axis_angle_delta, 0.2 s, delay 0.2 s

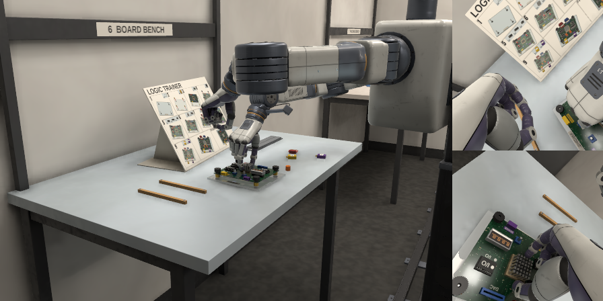R 450 214 44, 2 0 -100, -4 100 0, 24, tips 15 19 124, 15 74 125, 6 44 73, -10 41 64, -22 39 58. L 470 311 161, -1 0 -100, -100 -1 1, 0, tips 17 -40 106, 19 -51 108, 7 -44 68, -10 -41 60, -22 -40 54. Base. Camera -324 1189 433, 64 -72 -27, -75 -66 0

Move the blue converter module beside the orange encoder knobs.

right position: -0.1 -0.1 1.9; rotation: -0.47 0.51 0.72 0.7; gripper: 2.5; thumb: 0.0 0.0 0.0; index: 0.0 0.0 0.0; middle: 0.0 0.0 0.0; ring: 0.0 0.0 0.2; little: 0.1 0.0 0.2
left position: 0.0 0.0 0.0; thumb: 0.1 -0.1 -0.1; index: 0.1 0.2 -0.1; middle: 0.0 0.0 0.0; ring: 0.0 0.0 -0.1; little: 0.0 0.0 0.0
base: 0.0 0.0 0.0
